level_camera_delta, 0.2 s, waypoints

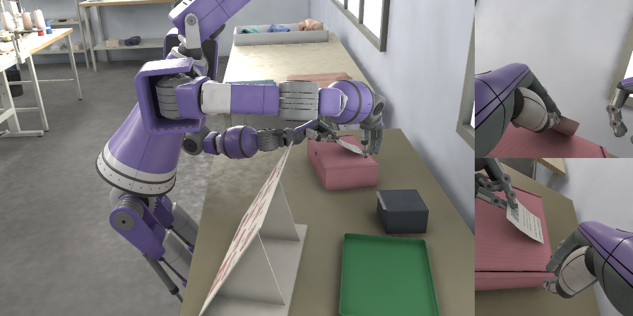R 367 642 1360, 1 100 0, 43 0 91, 11, tips 15 34 124, 21 59 125, 4 60 125, -13 60 121. L 288 644 1477, 85 34 -40, -53 53 -67, 0, tips 13 -45 123, 17 -52 125, 7 -45 62, -11 -43 56. Base. Camera 1579, -2 43 90, 100 5 0

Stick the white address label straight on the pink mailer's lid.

R500500500500500500501t500500500i500500500m500500500r500500500 L491518499500500500501t517472485i506528483m500500500r500500500 B500500500
